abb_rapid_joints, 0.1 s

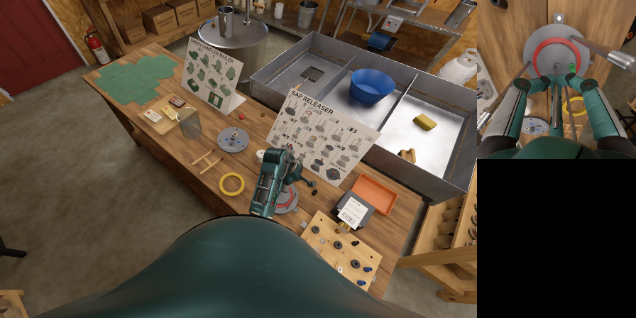R joints 17 12 100 -30 -85 -135, 451 -170 125, -1 0 -100, -39 92 0, 2, tips 0 -9 151, 8 4 151, -8 5 151. Torso joints 781. Base. Head 1 57. Camera 100 2 862, 54 1 -84, 3 -100 0
MoveAbsJ [16.7,12.3,99.9,-30.1,-85.2,-135.1], vmax, fine, tool0;
g_MoveTo 1.7;
Set_thumb [0.0,-9.3,151.2];
Set_index [7.8,4.5,151.4];
Set_middle [-7.9,4.5,151.0];
Set_torso [780.7];
Set_base [0.0,0.0,0.0];
Set_head [1.5,57.3];

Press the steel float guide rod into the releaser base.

MoveAbsJ [16.6,12.1,98.7,-30.1,-84.2,-134.3], vmax, fine, tool0;
g_MoveTo 6.8;
Set_thumb [0.0,5.7,142.6];
Set_index [-11.6,-7.1,137.0];
Set_middle [12.0,-7.4,136.3];
